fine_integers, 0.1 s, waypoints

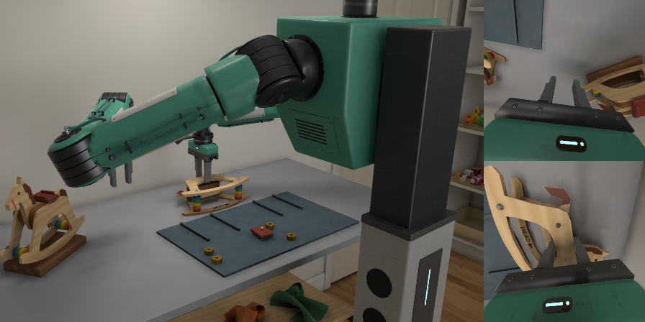R 671 -20 79, 0 0 -100, 100 -1 0, 37. L 561 334 176, 0 -1 -100, 1 100 -1, 34. Base. Camera -684 951 673, 73 -61 -31, -64 -77 2
67057,-2045,7896,22267,22127,59,3711,56085,33382,17608,-79,-31398,135,3424,0,0,0

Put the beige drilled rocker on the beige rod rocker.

67058,-2049,7591,22169,22233,-26,2806,56096,33401,17593,-79,-31399,127,3424,23,-12,2
